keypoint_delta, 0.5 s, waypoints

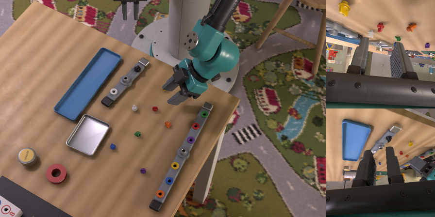R -70 1163 985, 0 91 -42, 100 3 5, 20. L 52 1233 756, -63 75 -20, 30 0 -95, 38. Camera 1301, 2 87 50, 100 -2 0

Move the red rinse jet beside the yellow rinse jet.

R500500500500499499500499499 L468514491499501512505500487
